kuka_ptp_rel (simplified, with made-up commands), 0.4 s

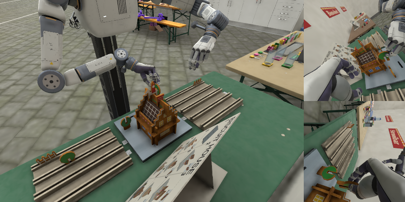R joints 23 28 -84 124 -24 -60 -4, 361 46 165, 77 -7 -63, 9 100 0, 2, tips 15 37 124, 24 53 126, 6 55 125, -10 43 56, -22 42 51. L joints 42 64 -52 108 106 -52 -50, 477 200 273, 6 -22 -97, -26 94 -23, 31, tips 15 -24 124, 24 -70 125, 7 -70 125, -10 -40 66, -21 -39 60. Torso joints 840. Base. Camera 914 -356 618, -64 44 -63, 59 81 -4

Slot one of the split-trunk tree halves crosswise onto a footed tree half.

R: PTP_REL {A1 0.92, A2 -1.32, A3 -0.46, A4 -4.43, A5 1.54, A6 4.84, A7 -0.75}
R: GRIP(0.4)
L: GRIP(31.4)
